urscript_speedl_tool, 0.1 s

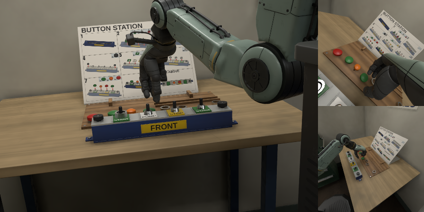R -35 258 968, 0 100 -1, -29 1 96, 40, tips 19 26 149, 31 85 150, 8 86 150, -13 48 80. Base. Camera 331, -2 29 96, 100 7 0

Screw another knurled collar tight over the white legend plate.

speedl(in_tool([-0.143, 0.075, 0.041, 0.07, -0.02, -0.45]), a=5)
rq_move(167)
set_thumb([0.000, 0.000, 0.000])
set_index([0.000, 0.000, 0.000])
set_middle([0.000, 0.000, 0.000])
set_ring([0.000, 0.000, 0.000])
set_base([0.000, 0.000, 0.00])
